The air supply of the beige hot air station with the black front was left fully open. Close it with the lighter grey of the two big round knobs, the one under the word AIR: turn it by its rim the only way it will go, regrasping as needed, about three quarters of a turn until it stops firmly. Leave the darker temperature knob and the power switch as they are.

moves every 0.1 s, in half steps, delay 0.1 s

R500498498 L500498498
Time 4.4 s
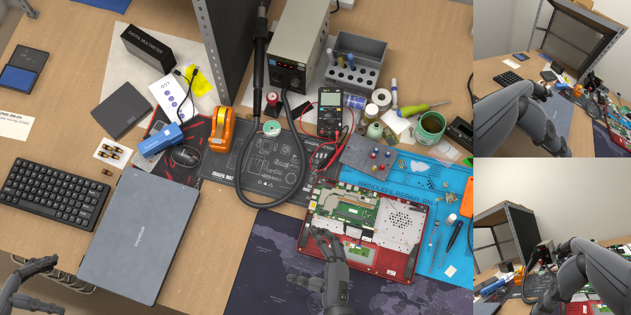C568 R503839321438549562551465579096t517487622i529606624m506607625r482607621e521780213 L370826306584551518530483406096t517513622i529394624m506393625r482393621e332803197

Rm500498500
Rm500481499r501490501
Rm500456486r504458495
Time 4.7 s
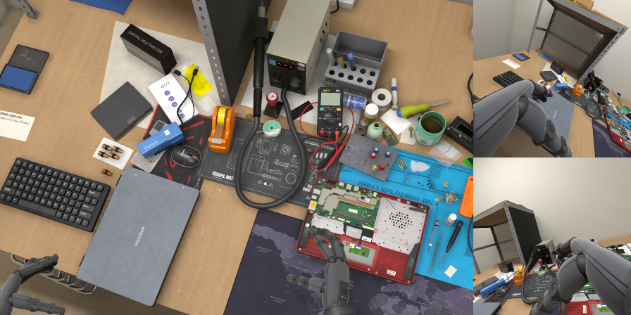C568 R504839321438549562551466579096t517487622i529606624m506605625r482607621e521780213 L370826306584552518530483406096t517513622i529394624m506393625r482393621e332803197

Ri500499500m500445464r505437468
Rm500458457r504448448
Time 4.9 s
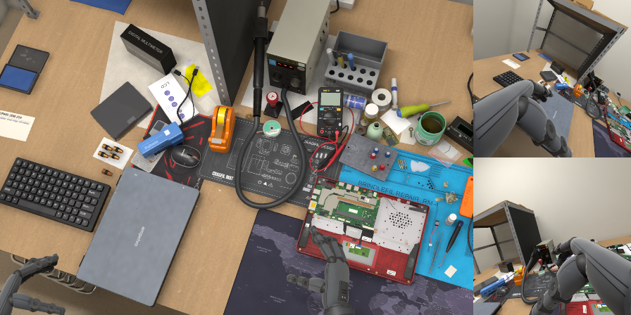C568 R504839321438549562551466579086t517487622i529606624m506574618r485578620e521780213 L370826306584552518530483406096t517513622i529394624m506393625r482393621e332803197

Rm500481469r501476454
Rr500496476
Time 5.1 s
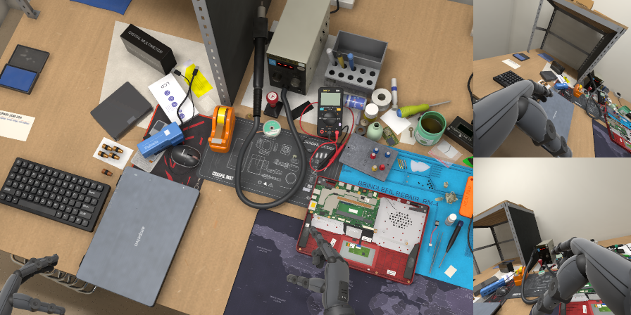C568 R504839321438549562551466579072t517487622i529605624m506546586r487540581e521780213 L370826306584552518530483406096t517513622i529394624m506393625r482393621e332803197

Rm500498494r500500492
Ri500499501m500500495
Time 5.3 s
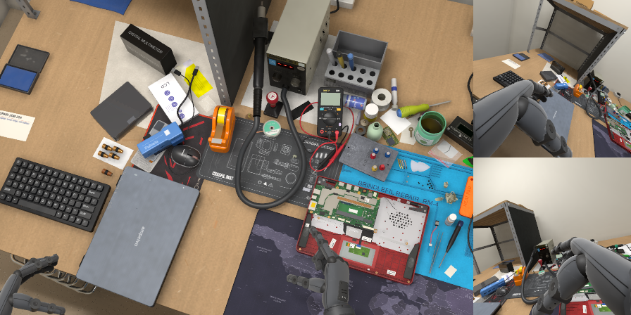C568 R504839321438549562551466579071t517487622i529605624m506544579r487540569e521780213 L370826306584552518530483406096t517513622i529394624m506393625r482393621e332803197

R497498506504496490500t500506502i499489502
R495500517511492473500t500511502i498484502 L498498500
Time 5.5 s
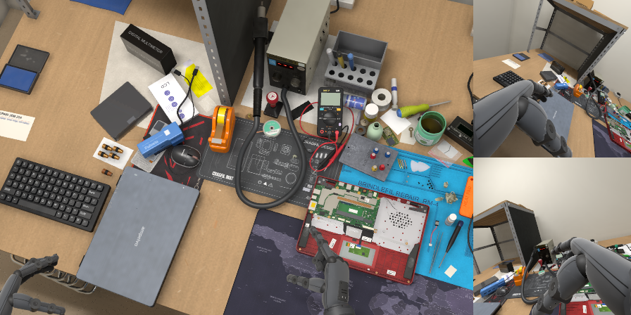C568 R503839321438549562550465579070t517487622i529604624m506544576r487540567e521780213 L370826306584552518530483406096t517513622i529394624m506393625r482393621e332803197

R495502530520486455500t500512501i499486500 L498498502
R493504537527480438500t500512500i499491499
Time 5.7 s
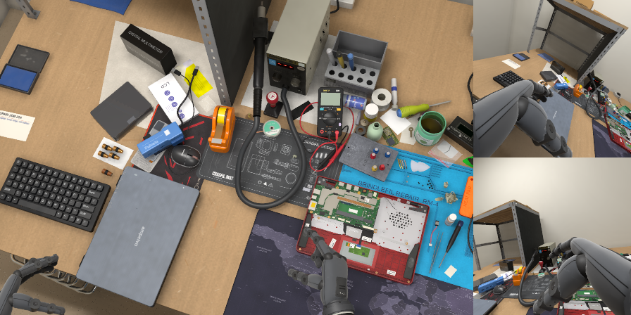C568 R503839324442553562542454578057t517495624i528592626m506544575r487540567e520782214 L369826306584551518530483406096t517513622i529394624m506393625r482393621e332803197

R492504543529478428500t500510500i499491500 L500498502
R492506543532480424500t500512500i499488500 L499498504
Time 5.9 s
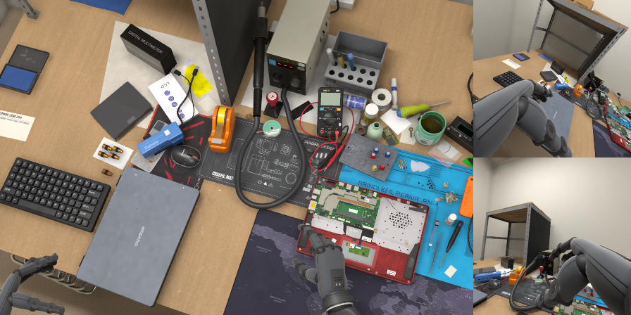C568 R502840329452559564521437574047t517502624i527587625m506544575r487540567e519785218 L369826306584551518530483406096t517513622i529394624m506393625r482393621e332803197

R491508541533480425500t500512500i499488500 L497498504
R491508541531480426500t500510500i500494500 L495498503
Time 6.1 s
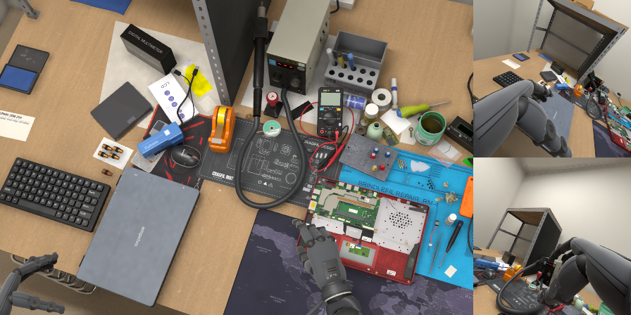C568 R502842334465563569495425566036t517509624i526579625m506544575r487540567e518788222 L369826307584552518530482406096t517513622i529394624m506393625r482393621e332803197

R493508541531480426500t500509500i500495500 L497498504
R493510539533480425500t500499500i500496500 L497498506
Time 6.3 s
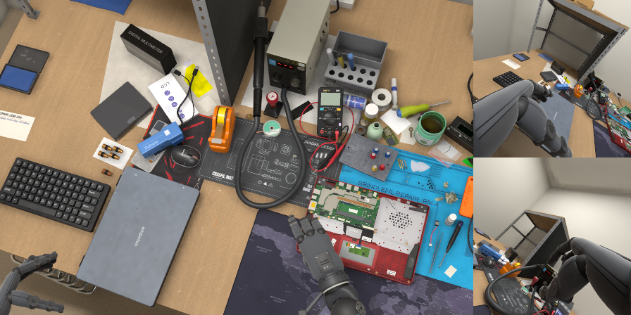C568 R501843339477562575469422554028t517515624i526575625m506544575r487540567e517791226 L369826307584552518530482406096t517513622i529394624m506393625r482393621e332803198

R493512539535482425500t501509499i499485497m500500498r500501498 L497498506
R493512541535482427500t500501500i500499500m500499500r500501500 L497498506
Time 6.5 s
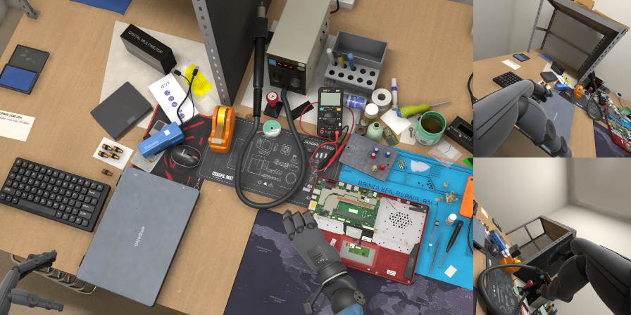C568 R501844344488555582443428540025t517516624i526572625m506544575r487540567e516794231 L368826308584552518530483406096t517513622i529394624m506393625r482393621e332803199

R492512543535482427500t500503500i500499500m500500501 L497498506
R494512544535482427500t499500500i500507501m500500501r500500501 L497498506
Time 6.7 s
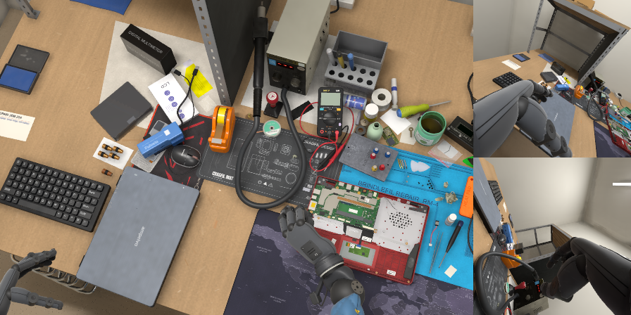C568 R500845349496545589422442526019t517520624i525567624m506544574r487541566e515797236 L368826309584552518530483406096t517513622i529394624m506393625r482393621e332803200

R495512542535480427500 L497498506
R496512544537480427500 L497496506
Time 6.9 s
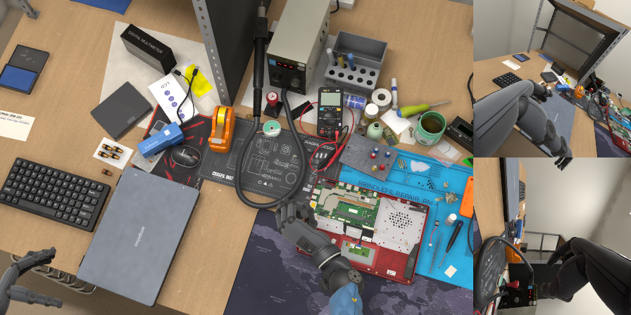C568 R499847354500532595408464512020t517520624i526570625m506544575r487541567e514799241 L368826310584552518530482406096t517513622i529394624m506393625r482393621e332803200

R498514546537480427500 L495496505
R498514548537480429500 L495498505
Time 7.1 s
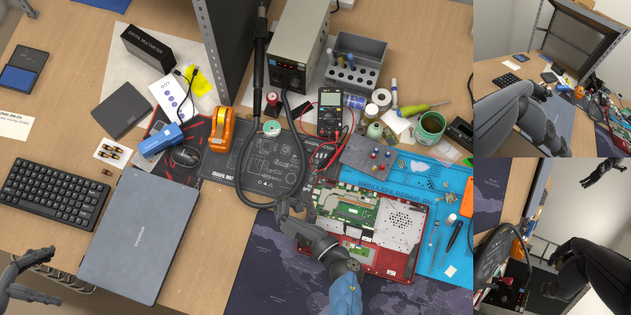C568 R499848360499517599401490501021t517520623i526572625m506544575r487541567e513800247 L367826311584552518530483406096t517513622i529394624m506393625r482393621e332803201

R497514550537480429500 L497498506
R499516553537480427500 L497498506
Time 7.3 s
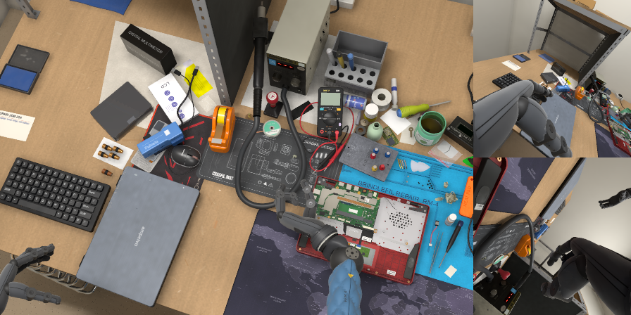C568 R498849366494502600402517494021t517520623i526572625m506544575r487541567e512801254 L367826312584551518530482406096t517513622i529394624m506393625r482393621e331803202

R500514557537478427500 L495498503
R500514561535476429500 L495498503
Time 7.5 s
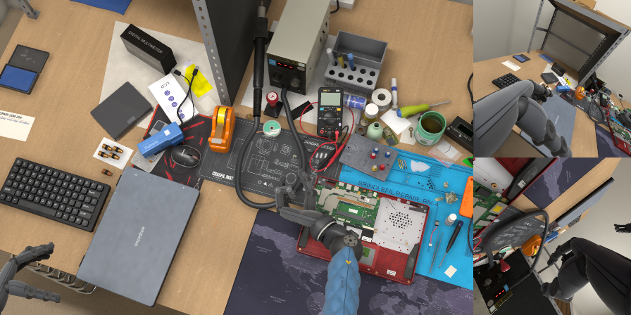C568 R497851372485490598411545491021t517520623i526572625m506544575r487541567e511802262 L366826313584551518530482406096t517513622i529394624m506393625r482393621e331803203

R500512559529480436500 L497498504
R500508549523484449500 L497498504
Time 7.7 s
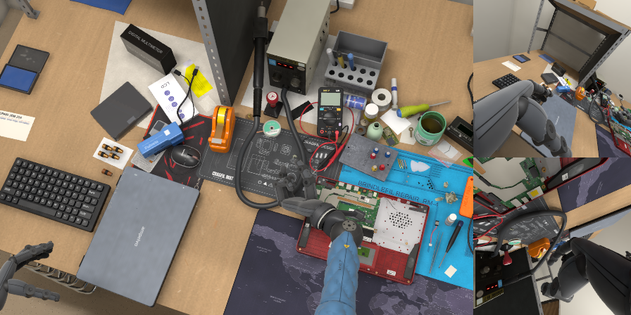C568 R497852379472482594427568491021t517520623i526572625m506544575r487541567e510801271 L366826313584551518530483406096t517513622i529394624m506393625r482393621e331803204

R498504534516490464500 L497498504
R499502520508494479500 L498496502
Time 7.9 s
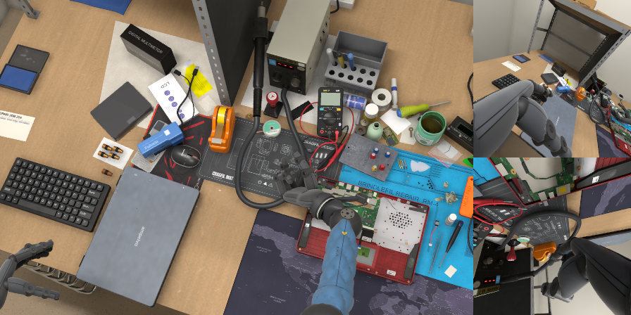C568 R496853384464479591440580494021t517520623i526572625m506544575r487541567e509800278 L366826314584552517530482406096t517513622i529394624m506393625r482393621e331803204

R499500508504498490500 L498496500
R500496502 L496498501
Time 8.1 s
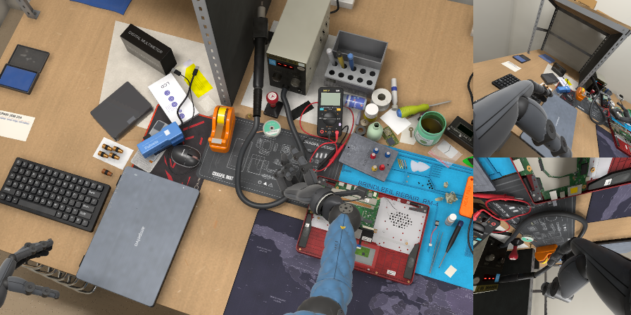C568 R496854386461479590445583495021t517520623i526572625m506544575r487541567e509799281 L366826314584552517530482406096t517513622i529394624m506393625r482393621e331803205

R500496500500500498500
hold
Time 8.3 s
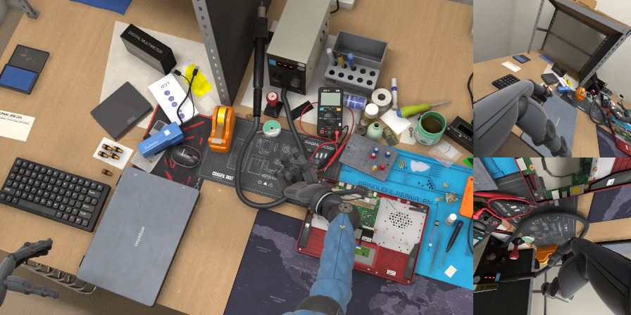C568 R496854386461479589446584496021t517520623i526572625m506544575r487541567e508799282 L365826315584552518530483406096t517513622i529394624m506393625r482393621e331803205

hold
R499498496
hold
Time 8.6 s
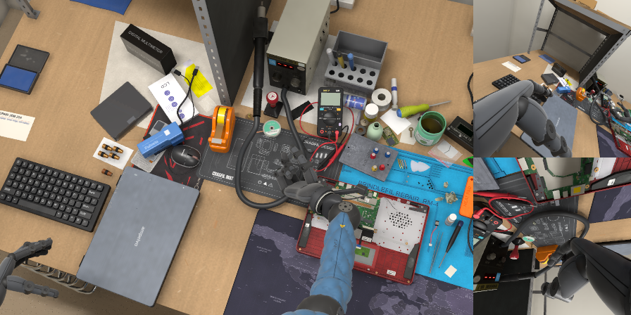C568 R496854386460479589446584496021t517520623i526572625m506544575r487541567e508799282 L365826315584552518530483406096t517513622i529394624m506393625r482393621e331803205

hold
R499494496 L499494496
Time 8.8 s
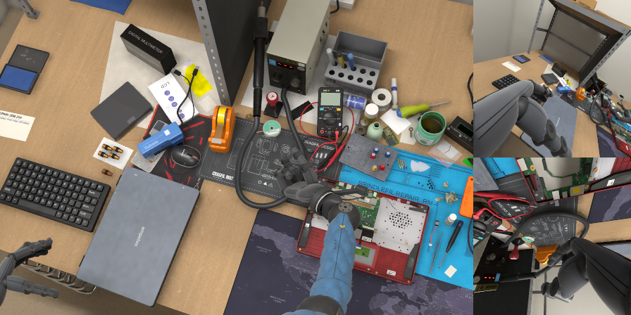C568 R496854386460479589446584496021t517520623i526572625m506544575r487541567e508799282 L365826315584552518530483406096t517513622i529394624m506393625r482393621e331803205

R499494494
hold
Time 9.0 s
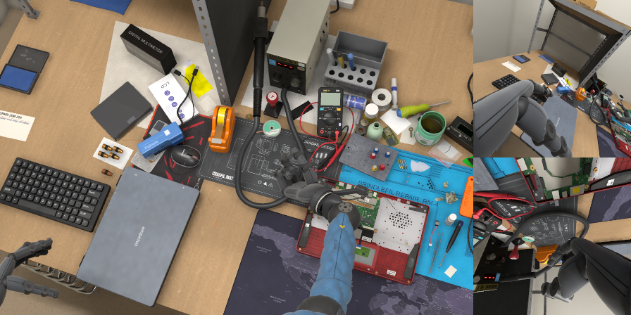C568 R496854386460479589446584496021t517520623i526572625m506544575r487541567e509799281 L365826315584551518530482406096t517513622i529394624m506393625r482393621e331803205

hold
hold
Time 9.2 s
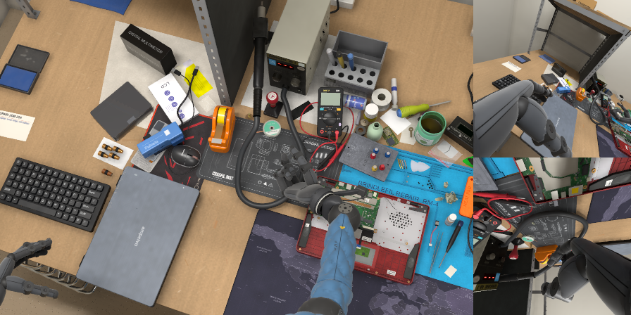C568 R496854386460479589446584496021t517520623i526572625m506544575r487541567e509799281 L365825315584552518530482406096t517513622i529394624m506393625r482393621e331803205

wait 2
Re497508495
hold
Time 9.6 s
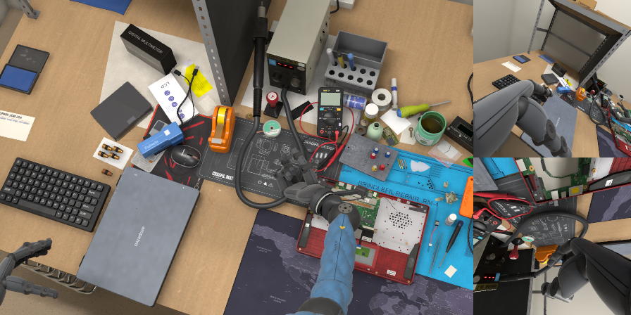C568 R496854386460479589446584496021t517520623i526572625m506544575r487541567e509799281 L365825315584552518530482406096t517513622i529394624m506393625r482393621e331803205

R498496498e506514489 Le498512502
Re508518487 Le495516503
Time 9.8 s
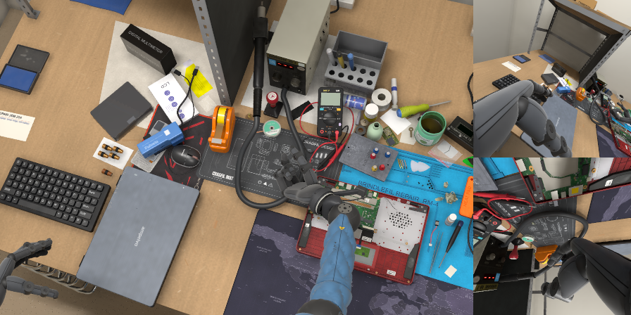C568 R496854386460479589446584496021t517520623i526572625m506544575r487541567e509800280 L365825315584552518530482406096t517513622i529394624m506393625r482393621e331803205

Re511520486 L501496496e495518503
R500494498e510518488 Le495518503
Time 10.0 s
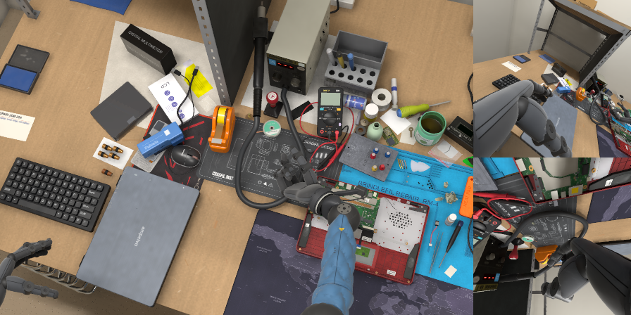C568 R496854386460479589446584496021t517520623i526572625m506544575r487541567e510802279 L365825315584552518530482406096t517513622i529394623m506393625r482393621e330805205

Re513522486 Le495522505
Re515524486 Le495524505
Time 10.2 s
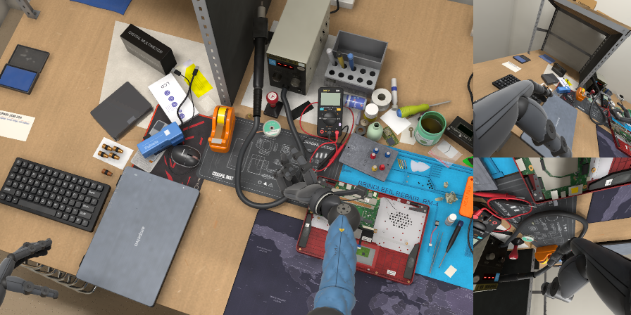C568 R496854386460479589446584496021t517520623i526572625m506544575r487541567e511804277 L365825314584552518530482406096t517513622i529394624m506393625r482393621e330807205

Re515524484 Le493526507
Re517526487 Le493528507
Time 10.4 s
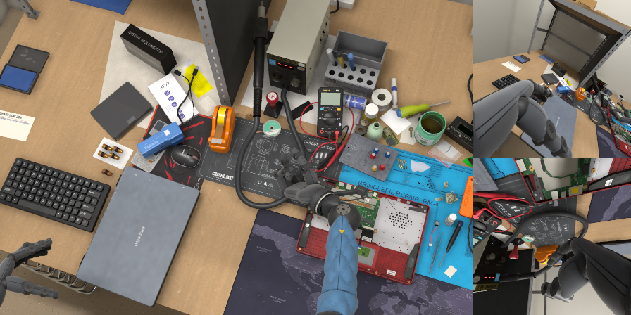C568 R496854386460479589446584496021t517520623i526572625m506544575r487541567e513807275 L365825314584552518530482406096t517513622i529394624m506393625r482393621e329810206

Re517526487 Le492530509
Re519526487 Le490532510
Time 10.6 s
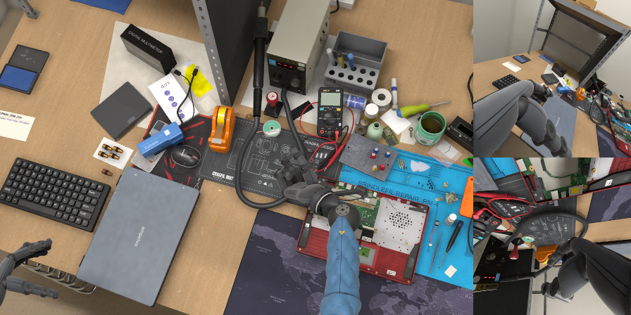C568 R496854386460479589446584496021t517520623i526572625m506544575r487541567e515810274 L365825314584552518530482406096t517513622i529394624m506393625r482393621e328813206

R500494498e520528487 Le490534510
Re520528487 Le490536512
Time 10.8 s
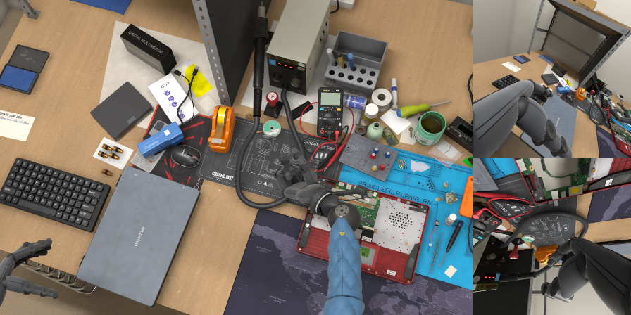C568 R496854386460479589446584496021t517520623i526572625m506544575r487541567e517813272 L365825314584552518530482406096t517513622i529394624m506393625r482393621e327817207

Re520528489 Le489536514
Re522526492 Le489536516
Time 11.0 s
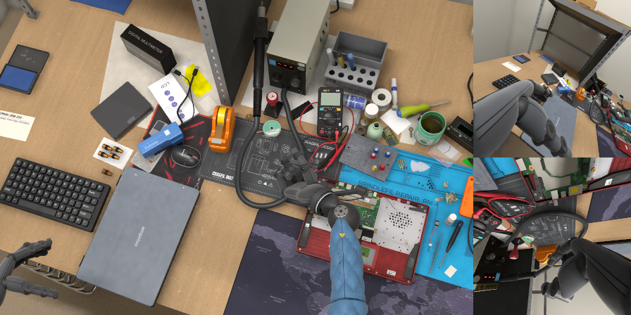C568 R496854386460479589446584496021t517520623i526572625m506544575r487541567e519816271 L365825314584552518530482406096t517513622i529394624m506393625r482393621e326821208

Re522526492 Le489536516
Re521526494 Le489536518
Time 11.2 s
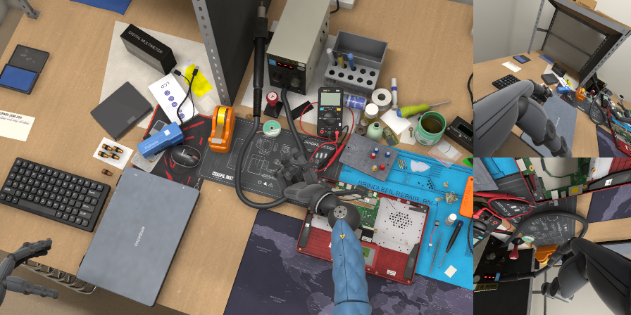C568 R496854386460479589446584496021t517520623i526572625m506544575r487541567e522819269 L365825314584552518531482406096t517513622i529394623m506393625r482393621e325825210

Re521524496 Le488536520
Re519524495 Le488536520
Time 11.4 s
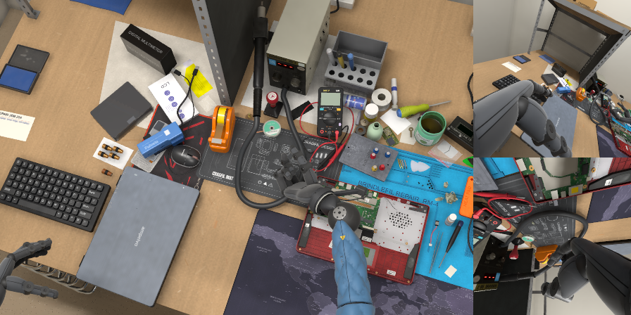C568 R496854386460479589446584496021t517520623i526572625m506544575r487541567e524821269 L365825314584552518531482406096t517513622i529394623m506393625r482393621e324829212

Re519522497 Le488534522
Re519520497 Le490534523
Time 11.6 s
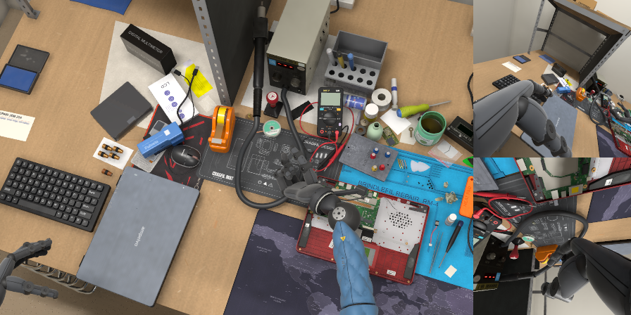C568 R496853386460479589446584496021t517520623i526572625m506544575r487541567e527824268 L365825314584552518531483406096t517513622i529394623m506393625r482393621e322833214

Re518520499 Le490532525
Re516520499 Le490532525
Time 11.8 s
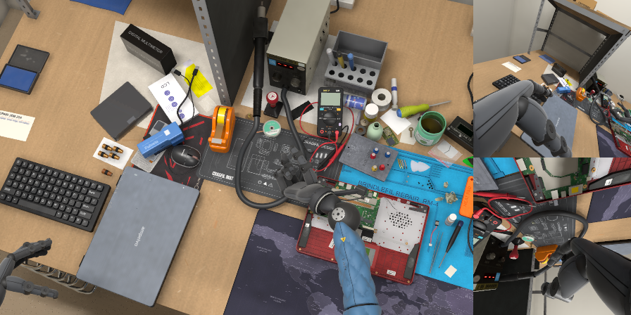C568 R496853386460479589446584496021t517520623i526572625m506544575r487541567e529826268 L365825314584552518531482406096t517513622i529394623m506393625r482393621e321837216

Re516520499 Le487532526
Re516520501 Le487532528
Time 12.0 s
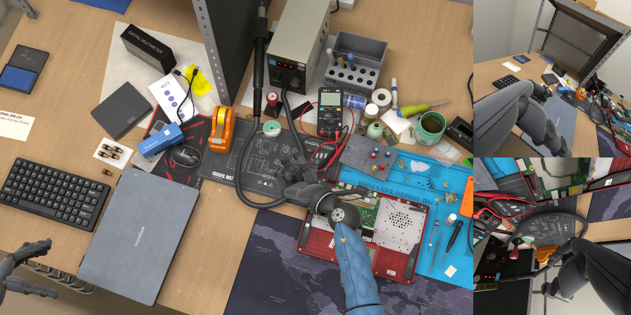C568 R496853386460479589446584496021t517520623i526572625m506544575r487541567e531828267 L365825314584552518531482406096t517513622i529394623m506393625r482393621e320840219

Re516518501 Le487532528
Re516518501 Le489530530
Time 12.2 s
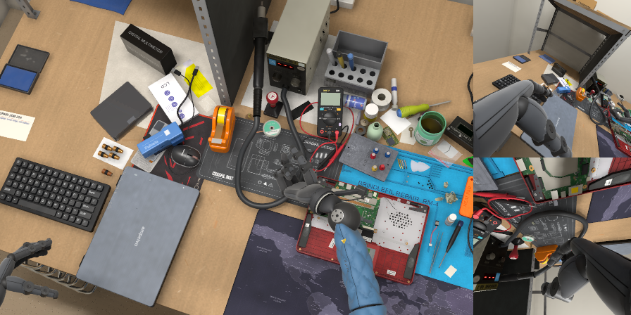C568 R496853386460479589446584496021t517520623i526572625m506544575r487541567e533831267 L365825315584552518531482406096t517513622i529394623m506393625r482393621e318844221

Re514518500 Le488530532
Re512520502 Le488530532
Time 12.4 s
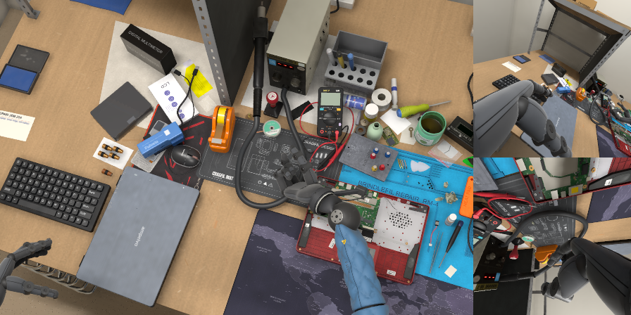C568 R496853386461479590446584496021t517520623i526572625m506544575r487541567e535832267 L365825314584552518531482406096t517513622i529394623m506393625r482393621e317848225

Re512520502 Le488528534
Re512518502 Le486526534
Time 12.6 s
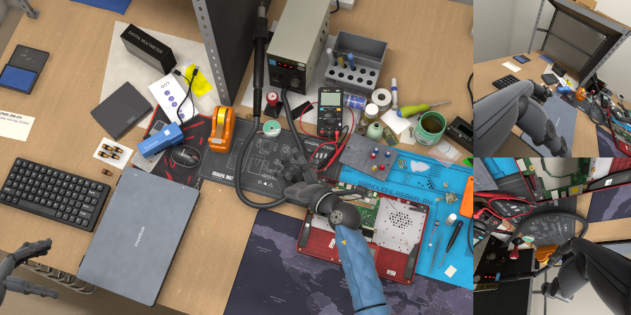C568 R496853386460479589446584496021t517520623i526572625m506544575r487541567e536834267 L365825315584552518531483406096t517513622i529394623m506393625r482393621e315851228

Re510518504 Le486526536
Re510520504 Le487526538
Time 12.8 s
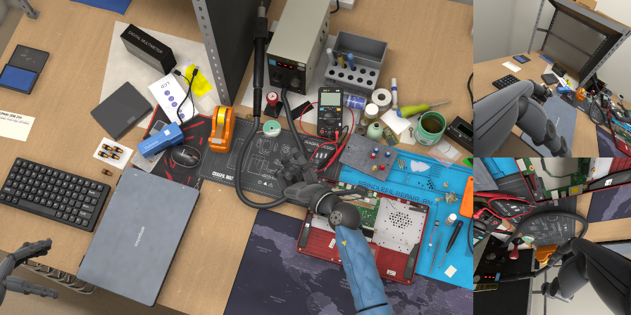C568 R496853386460479589446584496021t517520623i526572625m506544575r487541567e538836267 L365825315584552518531483406096t517513622i529394623m506393625r482393621e314854232

R500498498e508518503 Le490522533
Re506514503 Le491516527
